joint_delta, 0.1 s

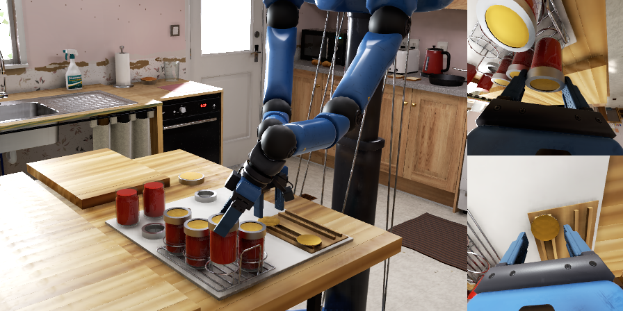R joints -43 31 70 0 -101 -48, 475 148 61, 0 0 -100, -100 -1 0, 72. L joints 15 49 48 27 -81 -60, 760 293 153, 37 -36 -85, 70 71 0, 69. Torso joints 835. Base. Camera 1488 1167 669, -62 -72 -30, -76 65 1

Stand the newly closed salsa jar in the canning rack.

R500499502500499500500 L501500497503503498482 B500500500
